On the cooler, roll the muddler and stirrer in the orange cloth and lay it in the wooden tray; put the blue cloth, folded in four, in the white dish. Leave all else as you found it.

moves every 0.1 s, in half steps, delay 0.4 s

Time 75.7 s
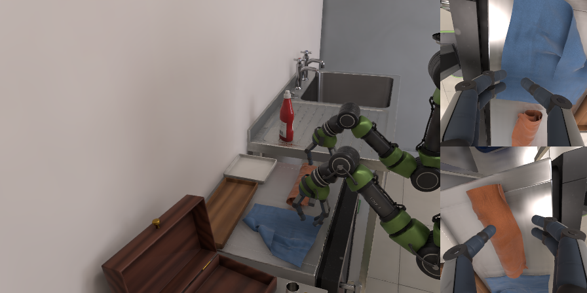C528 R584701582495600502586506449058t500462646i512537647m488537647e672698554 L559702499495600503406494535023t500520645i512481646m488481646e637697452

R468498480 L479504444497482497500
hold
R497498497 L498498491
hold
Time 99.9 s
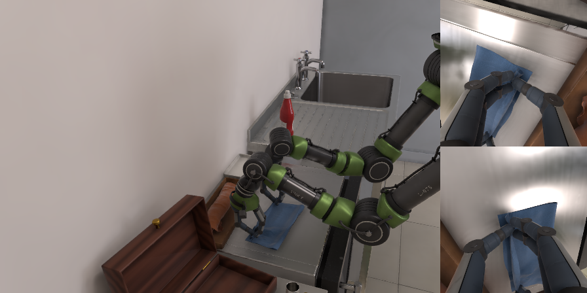C528 R539712543523597490585475454000t500492644i512502647m488504646e623682548 L516712501523597491405525519000t500506643i512492645m488493645e595681469

Rt500485501i500518500m500517500 Lt500517502i500486501m500485501
Rt500485501i500518500m500516501 Lt500514502
Rt500492501i500511501
Ri500505500m500504500
Rm500501500
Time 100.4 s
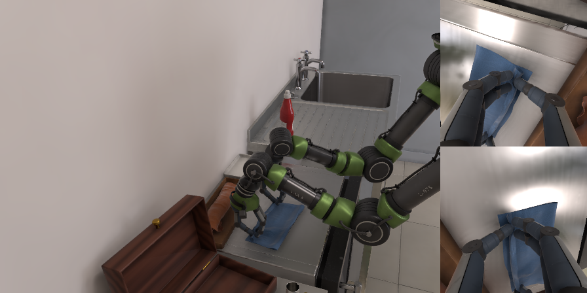C528 R539712543523597490585475454004t500488645i512508646m488509646e623682548 L516712501523597491405525519007t500512644i512488646m488488646e595681469

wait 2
R498498501501500502500 L498498501
R490496506501500504500 L493496504503500503500
R482488513504500507500 L487492509502502506500
R476474518507500515500 L479486513505502512500
R483460523511500522500 L477474517506502516500
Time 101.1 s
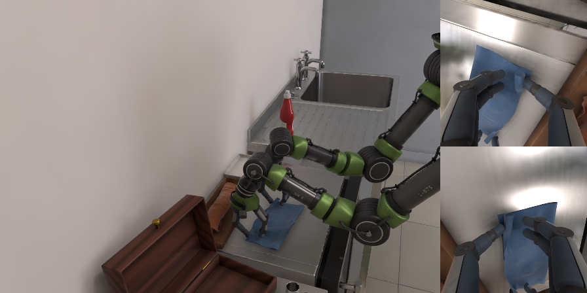C528 R539712543523597490585475454028t500476646i512522646m488522646e623682548 L516712501523597491405525519028t500523645i512478646m488478646e595681469

R503446531511500528500 L483456517509502523500
R532442549511502528500 L497448521512504527500
R566446578508504522500 L517456533511508525500
R595454603506504516500 L533470545510504521500
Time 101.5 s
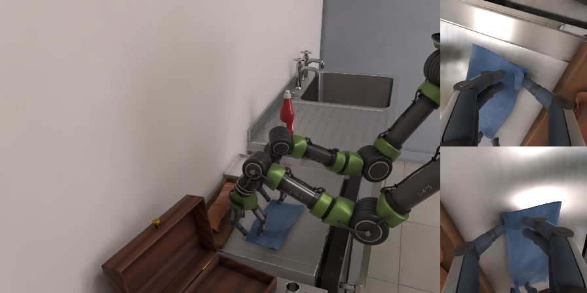C528 R537711544520598491586478453028t500476646i512522646m488522646e622682548 L515712501521597492405523519028t500523645i512478646m488478646e595680469

R612464622503504510500 L545486556506484516500
R617474631502504509500 L550496562503464513500
R614486637501504507500 L552500564503446510500
R609496641501506504500 L553502565504436507500
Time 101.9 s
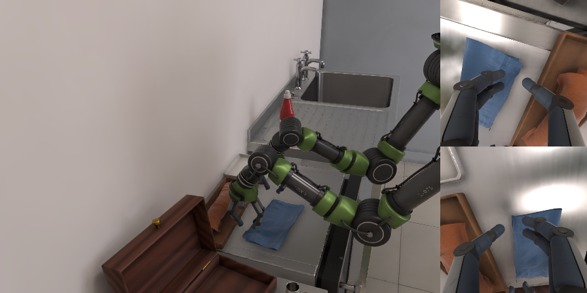C528 R539702552504600497587495452028t500476646i512522646m488522646e629686550 L512705505507600497403508522028t500523645i512478646m488478646e597682469

R603506643500510503500 L553502565506432508500
R594512638498514501500 L553502565506430508500
R583514622498518501500 L552502564506430508500
R563510593498520501500 L552502564506430508500
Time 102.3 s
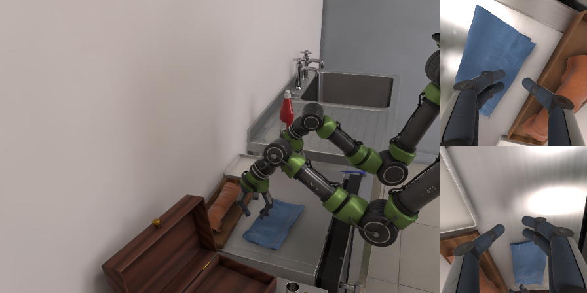C528 R557697573498600499586501450028t500476646i512522646m488522646e643692557 L519703515499600500400499508028t500523645i512478646m488478646e604685472

R540506556 L553502562508430506500
L553502562510430505500
L553502562510430505500
L549502558510436505500
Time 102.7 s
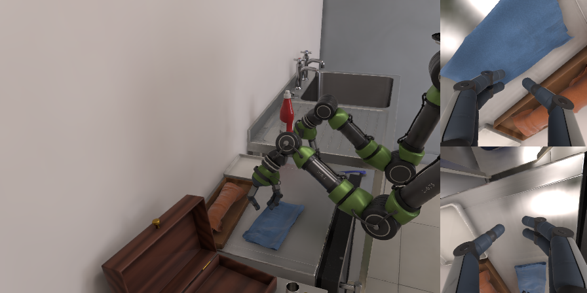C528 R572699596496600498583502444028t500476646i512522646m488522646e653695562 L528704526495600503405496469028t500523645i512478646m488478646e608684479

L543500550510448505500
L532500538507464505500
L521498522505480503500
L511500509
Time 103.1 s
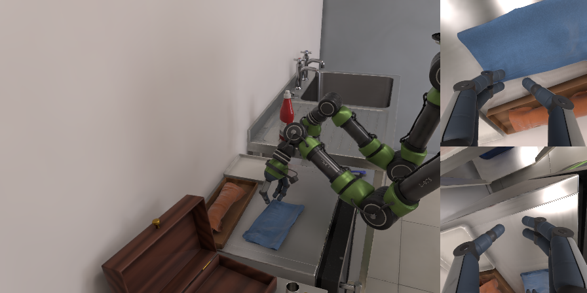C528 R577700603496600497579502439028t500476646i512522646m488522646e656695563 L536704537490599504424495435028t500523645i512478646m488478646e609682486

hold
hold
hold
hold
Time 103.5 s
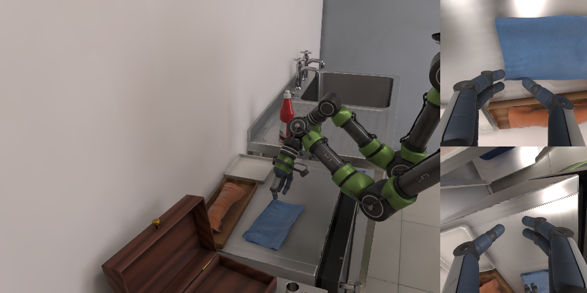C528 R577700603496600498579502439028t500476646i512522646m488522646e656695563 L542705544486599506442496418028t500523645i512478646m488478646e610679491

hold
L502498496
R502496496
hold
L502498496
R500498497
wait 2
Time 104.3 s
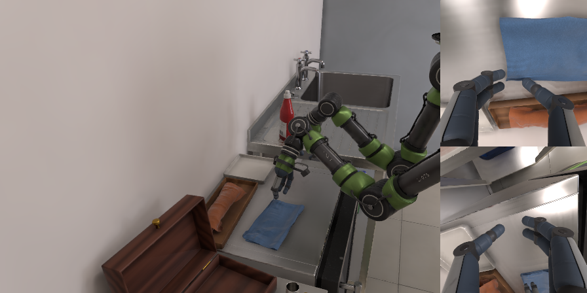C528 R577700603496600498579502439028t500476646i512522646m488522646e656695563 L542705544486599506443497418028t500523645i512478646m488478646e610679491

L497516497502496493500t500503500i500497500m500498500
L494534500501492486500
L493548498503488485500m500498500
L494550500501488486500i500499500
L497542500502490490500
L499530498
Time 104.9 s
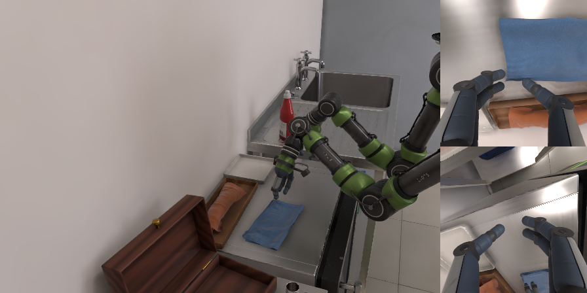C528 R577700603496600498579502439028t500476646i512522646m488522646e656695563 L542705544486599506444497418029t500523646i512478646m488478646e610679491

hold
hold
L503508497
hold
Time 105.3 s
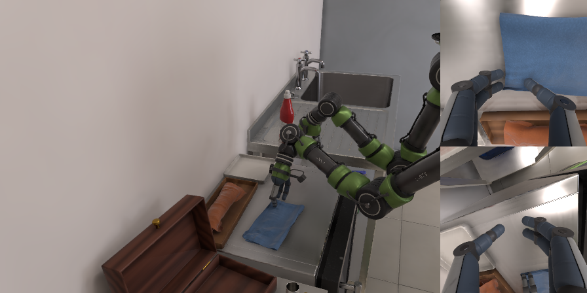C528 R577700603496600498579502439028t500476646i512522646m488522646e656695563 L541713545494600506449502414033t500526646i512475646m488476647e607678492

hold
Lt500497501i500505500m500505500
hold
Lt500496500
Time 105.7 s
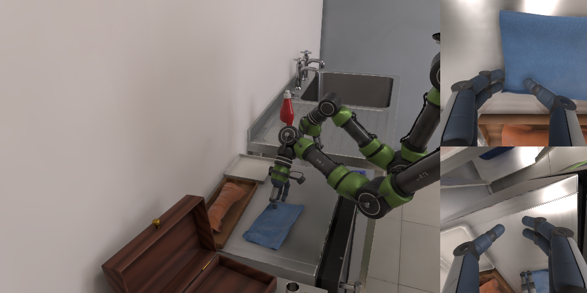C528 R577700603496600498579502439028t500476646i512522646m488522646e656695562 L541714544494600506450503413032t500525645i512475646m488476647e607677492

Lt500496500i500505500m500505500
Lt500496500i500505500m500505500
Li500505500m500505500
Lt500497501i500505500m500505500
Lt500497501i500505500m500505500
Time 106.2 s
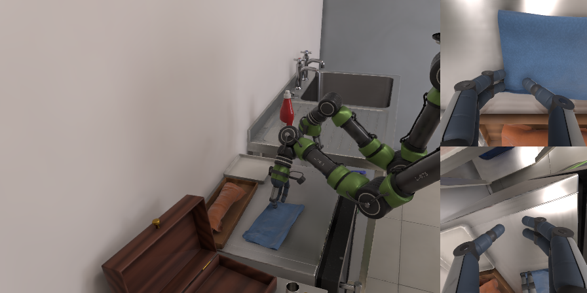C528 R577700603496600498579502439028t500476646i512522646m488522646e656695563 L541714544494600506450502413026t500522645i512480646m488480647e607678492

Lt500497501i500505500m500505500
Lt500496501i500505500m500505500
Lt500496500i500505500m500505500
Lt500496500i500505500m500505500
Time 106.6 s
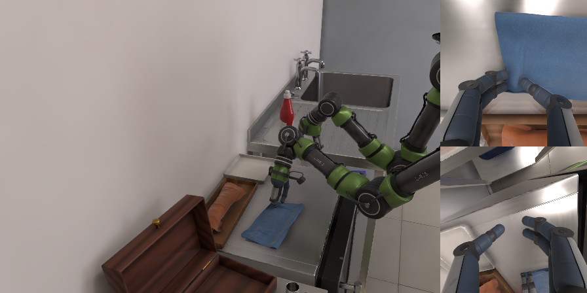C528 R577700603496600498579502439028t500476646i512522646m488522646e656695563 L541714544494600506450503413016t500518645i512484647m488485647e607678492

Lt500496500i500506500m500505500
Lt500496501i500506500m500505500
Lt500496501i500506500m500506500
Lt500495500i500507499m500506499
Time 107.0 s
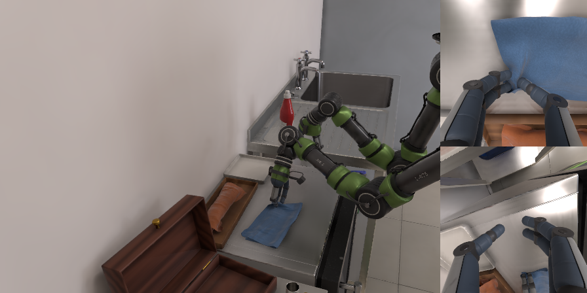C528 R577700603496600498579502439028t500476646i512522646m488522646e656695563 L541714544494600506450503413007t500514645i512489647m488490647e607678492

Lt500500499i500508499
Lt500495498i500506498
Lt500491496i500509496m500507497
Lt500486495i500511495m500510496
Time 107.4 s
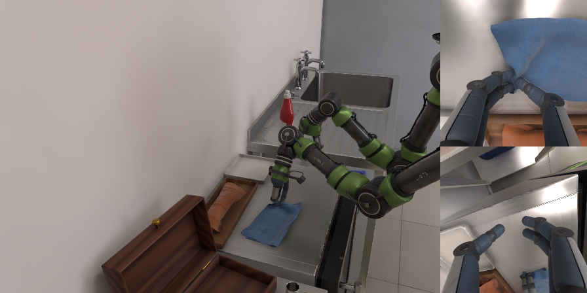C528 R577700603496600498579502439028t500476646i512522646m488522646e656695563 L541714545495600507450503413000t500511646i512492648m488495647e607677492

Lt500486494i500511495m500510495
hold
hold
hold
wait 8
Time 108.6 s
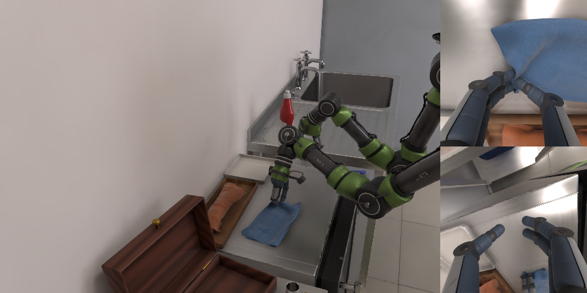C528 R577700603496600498579502439028t500476646i512522646m488522646e656695563 L541714545495600507450503413000t500510646i512494647m488496647e607677492

hold
hold
L502502496
L502492496498502501500
L502480496498506501500
L503468497498510501500
L503468497501510502500
L503476497
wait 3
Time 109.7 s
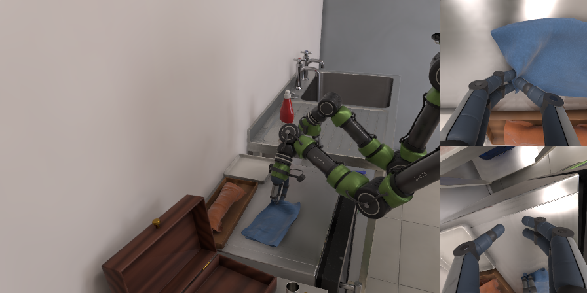C528 R577700603496600498579502439028t500476646i512522646m488522646e655695563 L541711545495600506447503415000t500510646i512494647m488496647e607678492

L502502499t500488495
L503504500500498500500t500495497i500503497m500503497
L503508500t500507499i500489499m500489499
L504510502500496500500t500516500i500482500m500479500
L504510502t500518501i500479501m500479500
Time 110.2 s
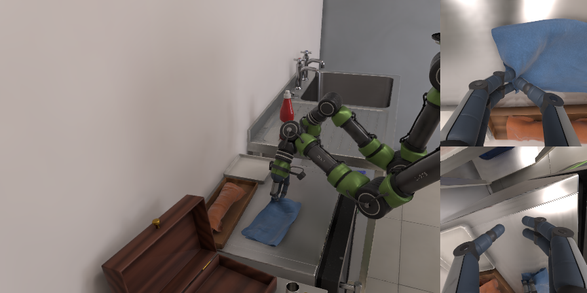C528 R577700603496600498579502439028t500476646i512522646m488522646e656695563 L541709545494600507445503416000t500510646i512495647m488496647e607678492

L504508502500496500500t500512500i500486500
L503506500t500505500i500493500
hold
hold
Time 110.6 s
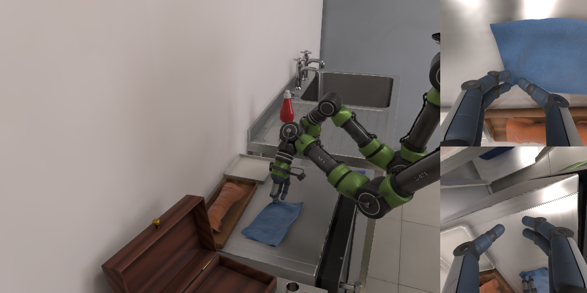C528 R577700603496600498579502439028t500476646i512522646m488522646e656695563 L541711545494600507446503416010t500515645i512488646m488489646e607678492

hold
L500498497
hold
hold
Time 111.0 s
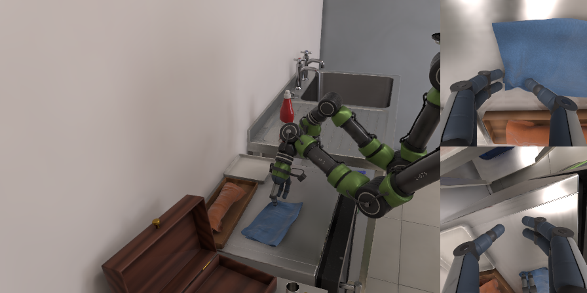C528 R577700603496600498579502439028t500476646i512522646m488522646e656695563 L541712545494600507448503415036t500527645i512474647m488474646e607677492

L501500486496506495500t500499500i500501500m500501500
L503502476495510491500t500494499i500505499m500504499
L504508473494508490500t500498500i500502500m500501500
L503514479t500493498i500506499m500505499
L502518487496500495500t500499500i500501500m500501500
L502518493499498498500t500501501i500499501m500500501
L502512496i500498501m500499501
hold
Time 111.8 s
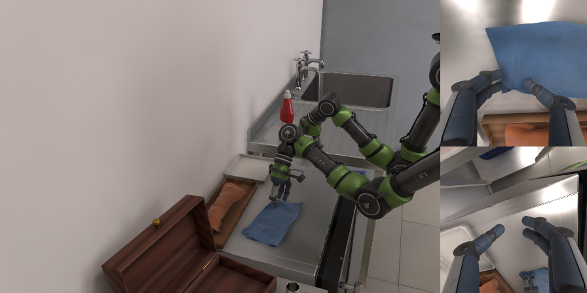C528 R577700603496600498579502439028t500476646i512522646m488522646e656695563 L542712543498600505445503417030t500524645i512477646m488476646e607678491

Lt500503501i500497501
Lm500499501
Lm500498501
Lt500504501i500496501
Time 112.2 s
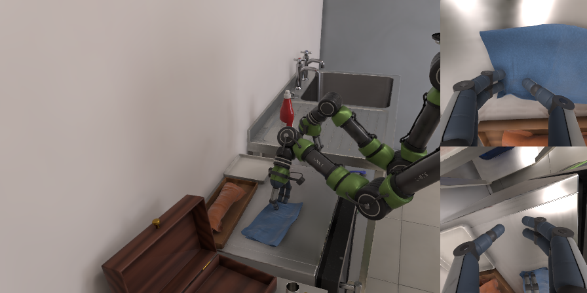C528 R577699603496600498579502439028t500476646i512522646m488522646e656695563 L542714542500600503445503416028t500523645i512478646m488477646e607678491

Lt500496500i500503500m500505500
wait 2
Lt500496500i500504500m500505500
Lt500496501i500503501
Li500503501m500504501
Lt500496501i500503501m500504501
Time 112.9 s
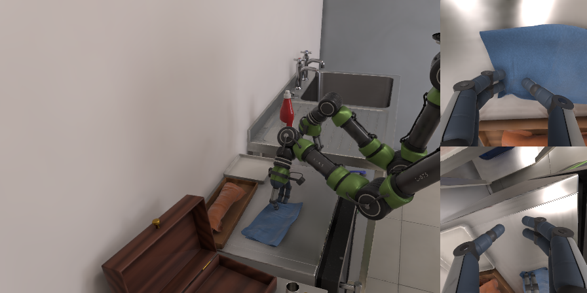C528 R577700603496600498579502439028t500476646i512522646m488522646e656695563 L542714542500600503445503416024t500521645i512479646m488480646e607678491

Lt500495500i500504500m500505500
Lt500495500i500504500m500505500
Lt500495500i500504500m500505500
Lt500495500i500504500m500505500
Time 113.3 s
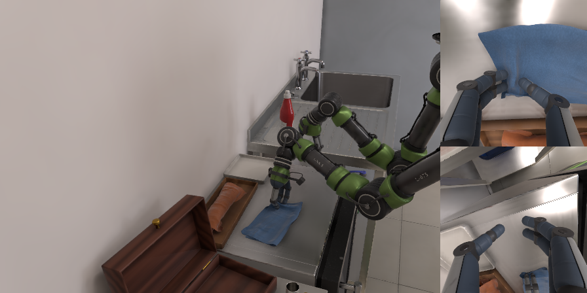C528 R577700603496600498579502439028t500476646i512522646m488522646e656695563 L542714542500600503445503416016t500516645i512483646m488484646e607678491

Lt500495500i500504501m500505500
Lt500495500m500505500
Lt500500499i500504500m500505500
L502510496499500498500i500501500m500506500
